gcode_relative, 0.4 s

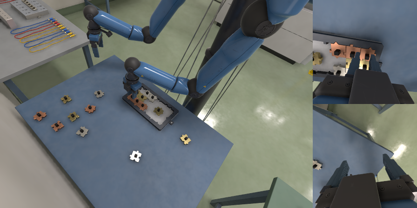R 512 -371 127, 0 0 -100, -44 -90 0, 94. L 413 -18 59, 1 0 -100, 41 -91 1, 28. Base. Camera 593 519 791, -32 -48 -81, -91 40 12

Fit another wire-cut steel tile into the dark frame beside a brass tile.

T2 G91 G1 X22.1 Y86.4 Z8.9 A1.4 B0.0 C-12.0 S27.6
